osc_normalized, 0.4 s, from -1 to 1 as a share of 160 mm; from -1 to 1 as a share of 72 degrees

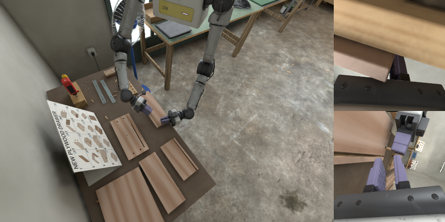R 518 48 851, -4 91 -42, -28 40 88, 19. L 533 154 835, 70 -71 0, 71 70 0, 6. Base. Camera 962 341 1700, -50 -19 -85, -43 90 5

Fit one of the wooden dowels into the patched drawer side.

[-0.001, 0.002, -0.001, 0.000, 0.000, 0.000, 0.60, 0.000, -0.002, -0.047, 0.000, 0.000, 0.000, 1.00, 0.000, 0.000, 0.000]
